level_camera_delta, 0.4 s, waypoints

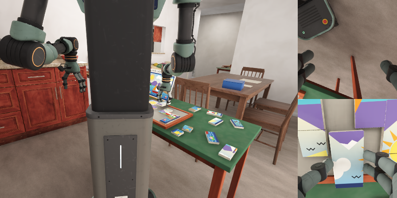R 127 367 1039, -1 100 -1, -70 0 71, 44, tips 0 -30 145, 12 31 147, -12 31 147. L -409 237 841, 0 100 0, -94 0 35, 103, tips 0 61 145, 12 -59 147, -12 -59 147. Base. Camera 422, 2 32 95, 100 -5 0

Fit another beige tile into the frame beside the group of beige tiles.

R486507513500500500485t500509498i500493499m500493499 L500500499499501500501t500501500i500500500m500500500 B500500500
